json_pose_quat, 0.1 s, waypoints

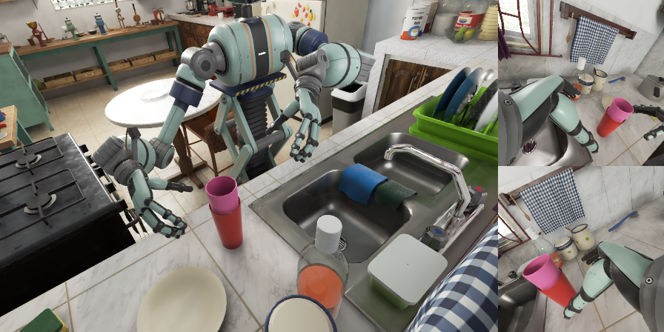R 488 -525 1055, 45 70 -56, 83 -55 -1, 96, tips 15 -12 123, 21 105 124, 4 106 125, -13 106 122. L 538 -276 1141, -14 -72 -68, -98 18 0, 96, tips 15 12 123, 21 -106 124, 4 -106 125, -13 -107 122. Camera 926 -619 1469, -67 43 -61, 59 80 -9
{"right": {"position": [0.488, -0.525, 1.055], "rotation": [0.227, -0.779, -0.415, -0.412], "gripper": 0.096, "thumb": [0.015, -0.012, 0.123], "index": [0.021, 0.105, 0.124], "middle": [0.004, 0.106, 0.125], "ring": [-0.013, 0.106, 0.122]}, "left": {"position": [0.538, -0.276, 1.141], "rotation": [0.307, 0.586, -0.706, 0.255], "gripper": 0.096, "thumb": [0.015, 0.012, 0.123], "index": [0.021, -0.106, 0.124], "middle": [0.004, -0.106, 0.125], "ring": [-0.013, -0.107, 0.122]}}

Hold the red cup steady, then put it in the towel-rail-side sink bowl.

{"right": {"position": [0.496, -0.514, 1.036], "rotation": [0.225, -0.780, -0.414, -0.412], "gripper": 0.089, "thumb": [0.015, -0.004, 0.124], "index": [0.021, 0.097, 0.125], "middle": [0.004, 0.097, 0.125], "ring": [-0.013, 0.097, 0.122]}, "left": {"rotation": [0.307, 0.588, -0.704, 0.256]}}
